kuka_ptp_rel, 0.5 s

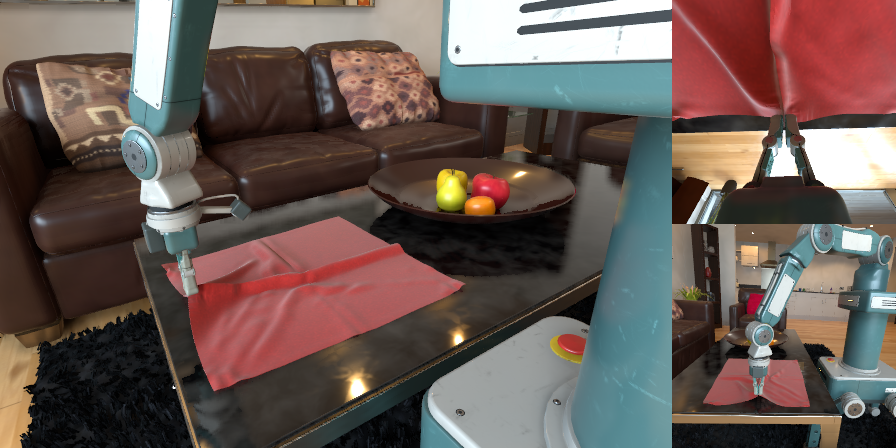R joints -30 87 67 0 26 120, 503 280 495, 0 0 -100, -100 -1 0, 2. Base. Camera -49 347 790, 80 -46 -38, -52 -85 -5

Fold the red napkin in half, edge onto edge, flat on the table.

PTP_REL {A1 4.93, A2 -14.55, A3 17.80, A4 0.03, A5 -3.46, A6 -4.96}
GRIP(0.0)
